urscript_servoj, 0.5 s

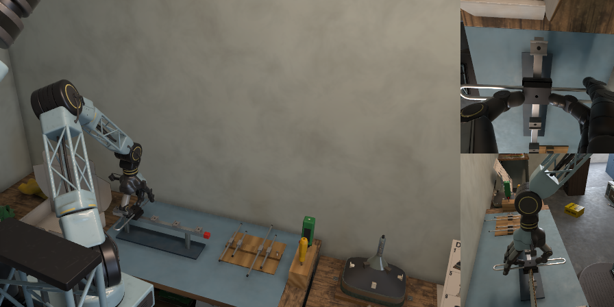R joints -55 42 -35 107 35 40 -6, 626 307 923, 2 0 -100, 99 10 2, 41, tips 0 -34 158, 30 95 176, 0 30 161, -30 95 176. Torso joints 538. Camera -643 -759 2048, 79 39 -47, 45 -89 2
servoj([-0.9581, 0.7412, -0.6042, 1.8714, 0.6146, 0.7059, -0.1043])
rq_move(187)
set_thumb([0.000, -0.034, 0.158])
set_index([0.030, 0.095, 0.176])
set_middle([0.000, 0.030, 0.161])
set_ring([-0.030, 0.095, 0.176])
set_torso([0.538])

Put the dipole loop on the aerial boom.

servoj([-0.9520, 0.7471, -0.5985, 1.8711, 0.6177, 0.6992, -0.1081])
rq_move(212)
set_thumb([0.000, -0.024, 0.154])
set_middle([0.000, 0.014, 0.154])
